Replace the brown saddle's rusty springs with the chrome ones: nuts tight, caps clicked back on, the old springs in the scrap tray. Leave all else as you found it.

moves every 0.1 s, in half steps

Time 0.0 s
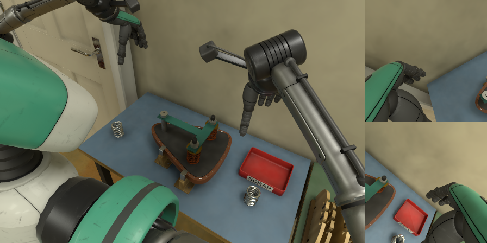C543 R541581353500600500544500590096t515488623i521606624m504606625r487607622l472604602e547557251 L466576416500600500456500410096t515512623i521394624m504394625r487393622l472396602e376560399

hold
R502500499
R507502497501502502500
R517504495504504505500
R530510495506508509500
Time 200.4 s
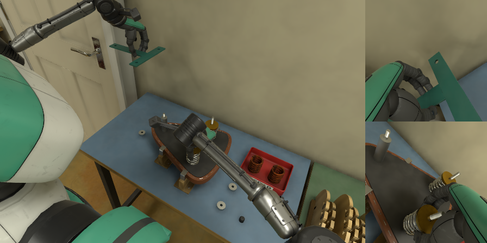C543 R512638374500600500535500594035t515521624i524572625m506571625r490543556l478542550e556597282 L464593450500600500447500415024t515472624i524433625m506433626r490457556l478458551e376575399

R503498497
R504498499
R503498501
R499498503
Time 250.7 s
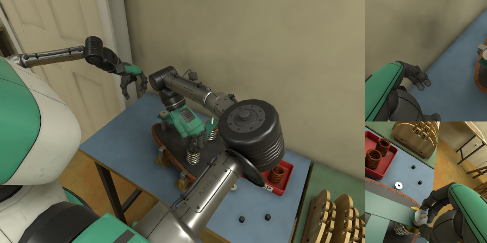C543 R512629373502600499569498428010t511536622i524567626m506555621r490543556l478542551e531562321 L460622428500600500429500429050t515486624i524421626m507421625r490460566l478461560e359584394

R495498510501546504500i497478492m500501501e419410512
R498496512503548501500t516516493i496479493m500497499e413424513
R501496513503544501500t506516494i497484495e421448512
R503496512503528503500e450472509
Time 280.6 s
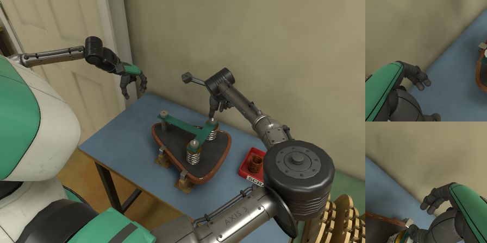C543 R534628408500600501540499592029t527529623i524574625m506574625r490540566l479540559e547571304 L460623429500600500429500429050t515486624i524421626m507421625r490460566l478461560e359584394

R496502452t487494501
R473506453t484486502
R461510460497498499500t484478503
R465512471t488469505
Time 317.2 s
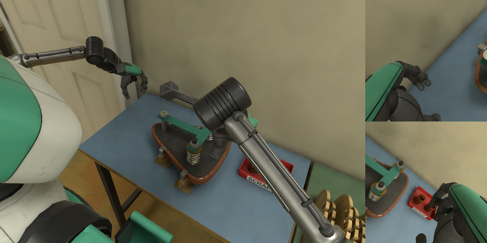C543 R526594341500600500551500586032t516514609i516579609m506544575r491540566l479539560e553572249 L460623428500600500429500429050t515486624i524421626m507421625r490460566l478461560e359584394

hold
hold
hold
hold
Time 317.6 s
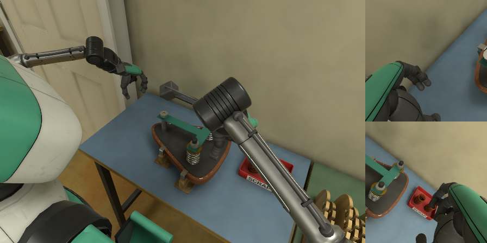C543 R526594341500600500551500586032t516514609i516579609m506544575r491540566l479539560e553572249 L460623428500600500429500429050t515486624i524421626m507421625r490460566l478461560e359584394

done
